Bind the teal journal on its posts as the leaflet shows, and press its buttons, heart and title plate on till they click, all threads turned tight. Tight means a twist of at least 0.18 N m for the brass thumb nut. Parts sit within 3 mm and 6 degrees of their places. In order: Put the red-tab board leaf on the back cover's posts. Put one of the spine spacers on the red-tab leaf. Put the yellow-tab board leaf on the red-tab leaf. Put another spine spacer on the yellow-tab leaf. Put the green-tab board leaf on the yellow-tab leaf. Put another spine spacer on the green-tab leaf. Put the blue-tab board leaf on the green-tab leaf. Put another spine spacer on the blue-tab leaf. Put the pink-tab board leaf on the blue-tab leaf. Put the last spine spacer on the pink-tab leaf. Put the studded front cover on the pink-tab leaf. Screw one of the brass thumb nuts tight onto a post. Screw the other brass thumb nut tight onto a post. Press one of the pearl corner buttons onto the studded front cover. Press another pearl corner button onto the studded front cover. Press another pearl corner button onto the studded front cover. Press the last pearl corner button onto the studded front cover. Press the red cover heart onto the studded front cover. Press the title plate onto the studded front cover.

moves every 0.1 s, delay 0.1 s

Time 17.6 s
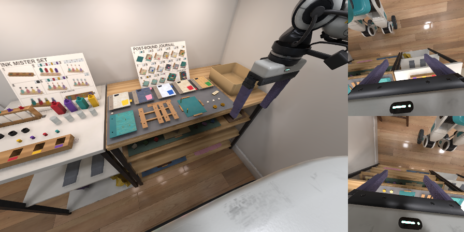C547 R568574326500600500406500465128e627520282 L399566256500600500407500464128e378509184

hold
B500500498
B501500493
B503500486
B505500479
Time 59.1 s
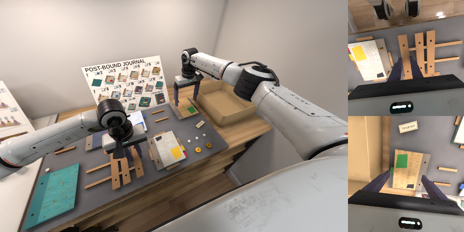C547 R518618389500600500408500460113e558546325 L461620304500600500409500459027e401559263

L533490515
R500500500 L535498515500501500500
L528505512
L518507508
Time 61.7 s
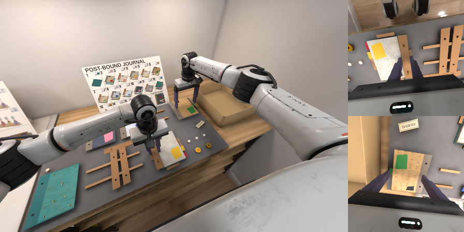C547 R518624388500600500409500459113e556549324 L479626312500600500409500460027e415561271

R500510500
R500503500
hold
R500500500501500500479 L500500500500500500510
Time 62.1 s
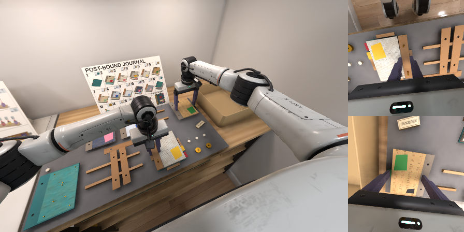C547 R518626388500600500409500459113e556550324 L479627312500600500408500460027e415561272

hold
hold
hold
hold
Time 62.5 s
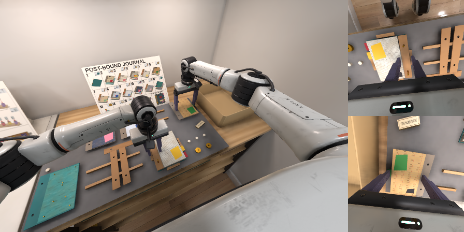C547 R518626388500600501409500459102e557550324 L479627312500600500408500460037e415561271

hold
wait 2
L499487500500499500500
R500498500 L497476501500496500495
R500487498 L489477504500486500500
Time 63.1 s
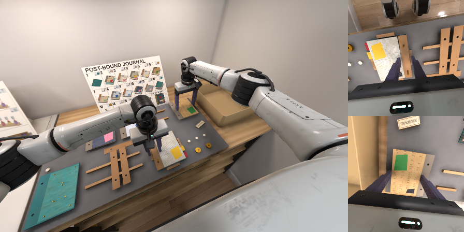C547 R518626388500600501409500459102e557550324 L478623312500600500409500458037e415559272

R498475494 L481485507500475500500
R492474480 L475493509500468500500e489502494
R487481465 L473498510500464501500
R485490455 L472501511500463500500
